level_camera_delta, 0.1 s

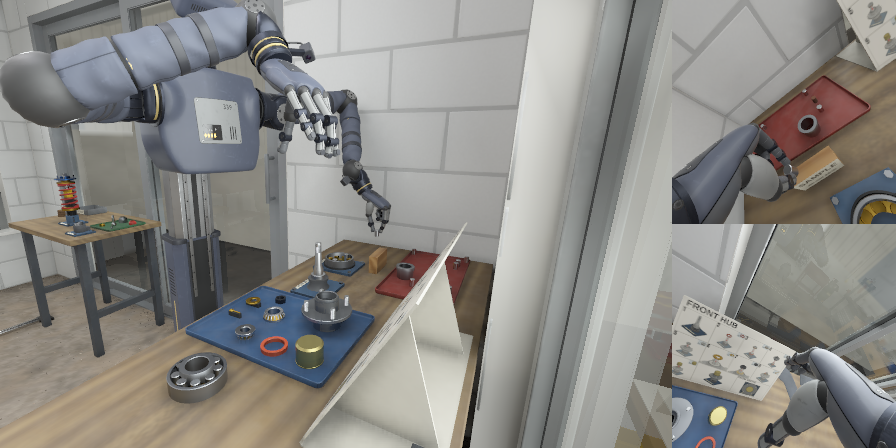R -49 8 540, 0 100 0, 74 0 -67, 96, tips 15 -12 123, 21 106 124, 4 106 125, -13 107 122, -28 104 102. L 148 287 1092, 1 100 0, -89 1 45, 4, tips 15 -32 125, 16 -58 126, 6 -44 68, -10 -41 60, -21 -40 54. Base. Camera 426, 0 24 97, 100 -2 0

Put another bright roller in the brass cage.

R500499501500500500500 L440508513500503501496t500493498i501507498m500500500r500500500l500500500 B500500500
